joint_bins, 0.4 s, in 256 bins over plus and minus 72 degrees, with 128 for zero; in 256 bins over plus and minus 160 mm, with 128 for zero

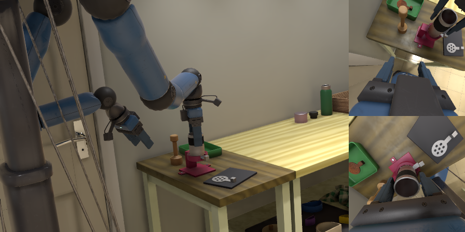R joints -41 36 59 0 -95 -116, 502 158 119, 0 0 -100, -38 -92 0, 67. L joints -8 -39 137 -12 -65 22, 322 224 139, 56 11 -82, 21 -98 0, 66. Torso joints 817. Base. Camera -313 -1189 553, 47 86 -21, 86 -50 -10

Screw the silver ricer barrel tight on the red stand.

128 128 128 128 128 84 162 128 128 128 128 128 128 179 128 128 128 128
